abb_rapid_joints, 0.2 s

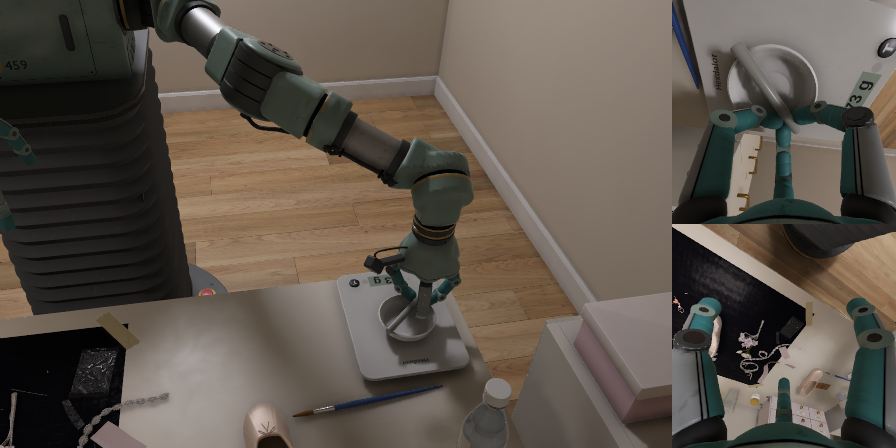R joints 107 17 -87 100 146 -116 33, 445 -22 274, 0 0 -100, 0 100 0, 142, tips 0 -82 147, 71 41 147, -71 41 147. L joints 93 17 120 50 45 81 134, 536 568 48, 0 0 -100, -77 -64 0, 9, tips 0 19 133, 8 -6 133, -8 -5 133. Torso joints 303. Camera 1164 290 761, -75 16 -64, 19 98 3
T_ROB_R: MoveAbsJ [106.6,17.2,-86.9,100.2,145.7,-116.5,33.0], vmax, fine, tool0;
T_ROB_R: g_MoveTo 142.1;
T_ROB_R: Set_thumb [0.0,-81.8,146.7];
T_ROB_R: Set_index [70.7,40.8,146.7];
T_ROB_R: Set_middle [-70.7,40.8,146.7];
T_ROB_L: MoveAbsJ [92.5,16.7,119.7,50.2,44.7,80.8,134.5], vmax, fine, tool0;
T_ROB_L: g_MoveTo 9.3;
T_ROB_L: Set_thumb [0.0,19.2,133.1];
T_ROB_L: Set_index [7.7,-5.6,132.9];
T_ROB_L: Set_middle [-7.6,-5.2,133.0];
Set_torso [302.6];

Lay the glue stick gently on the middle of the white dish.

T_ROB_L: g_MoveTo 24.1;
T_ROB_L: Set_thumb [0.0,26.2,133.1];
T_ROB_L: Set_index [18.7,-11.6,132.9];
T_ROB_L: Set_middle [-19.6,-11.2,133.0];
